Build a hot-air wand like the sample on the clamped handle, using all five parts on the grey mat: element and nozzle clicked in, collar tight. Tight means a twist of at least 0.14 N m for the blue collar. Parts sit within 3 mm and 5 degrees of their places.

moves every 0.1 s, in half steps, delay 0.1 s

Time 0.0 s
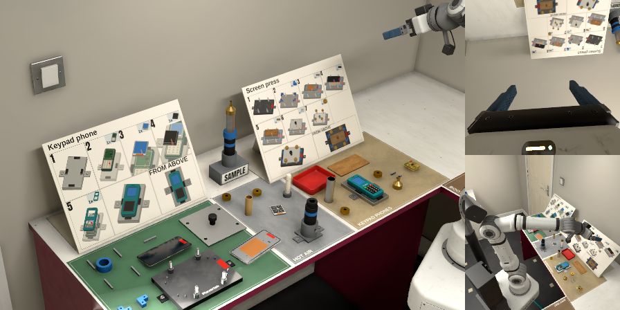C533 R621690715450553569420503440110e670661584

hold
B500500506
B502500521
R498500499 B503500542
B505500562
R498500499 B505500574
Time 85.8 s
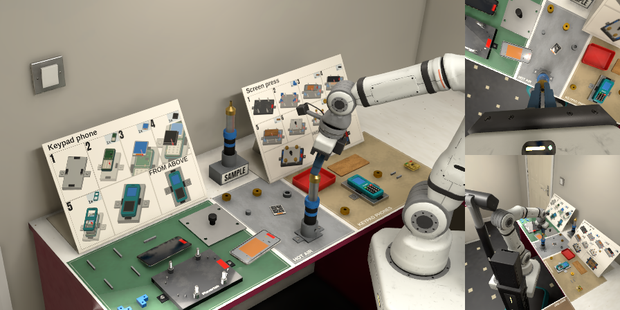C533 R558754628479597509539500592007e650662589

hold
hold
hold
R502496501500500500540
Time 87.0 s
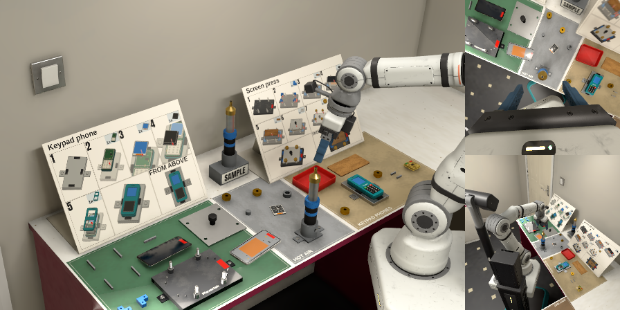C533 R562736626479597509539500592085e659665585

hold
R500498500
hold
hold
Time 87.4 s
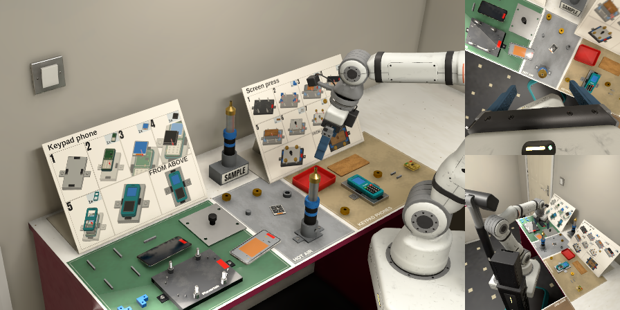C533 R563733626479597509539500592109e660666585

hold
hold
hold
hold
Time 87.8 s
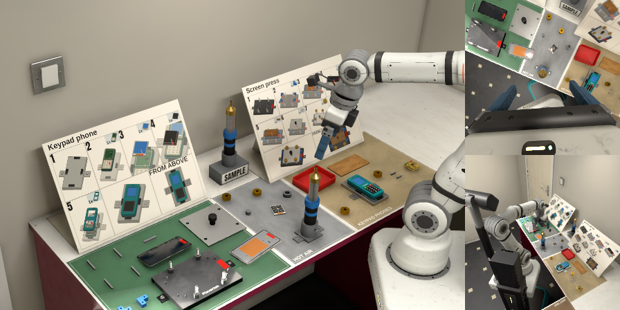C533 R563733626479597509539500592109e660666585

hold
hold
hold
hold
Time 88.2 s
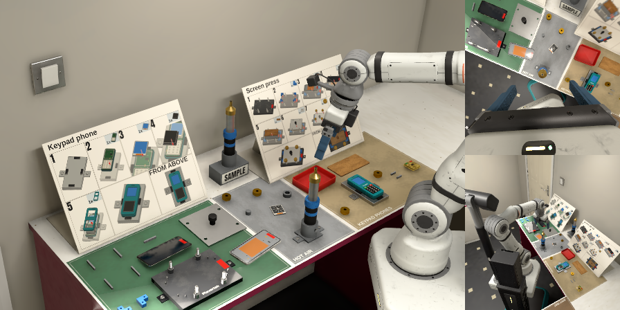C533 R563733626479597509539500592109e660666585

done
